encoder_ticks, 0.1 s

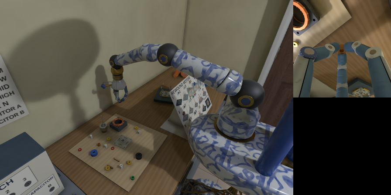R joints -6 67 -7 46 7 67 64, 697 35 129, 1 -1 -100, 44 -90 1, 11, tips 0 -14 146, 12 6 146, -12 7 146. Torso joints 590. Base. Camera 64 634 681, 49 -69 -53, -82 -58 0
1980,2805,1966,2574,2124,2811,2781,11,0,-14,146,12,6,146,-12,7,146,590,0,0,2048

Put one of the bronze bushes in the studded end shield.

2005,2746,1958,2654,2132,2786,2785,0,0,-7,143,3,1,142,-2,1,141,590,0,0,2048
